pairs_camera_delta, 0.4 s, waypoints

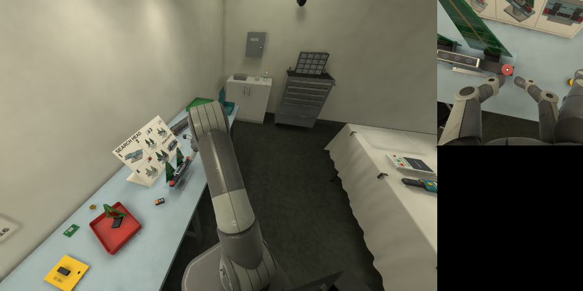R -177 69 969, -42 65 63, 12 -65 75, 18, tips 0 -23 176, 30 125 157, 0 19 177, -30 125 157. Camera 793, 0 -76 -65

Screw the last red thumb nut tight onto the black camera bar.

position x=-33 y=-8 z=+13 rotation rx=-0.3 ry=+0.2 rz=+0.0 grip=+6 thumb thumb_x=+0 thumb_y=-3 thumb_z=+1 index index_x=+0 index_y=+0 index_z=+0 middle middle_x=+0 middle_y=+4 middle_z=+1 ring ring_x=+0 ring_y=+0 ring_z=+0
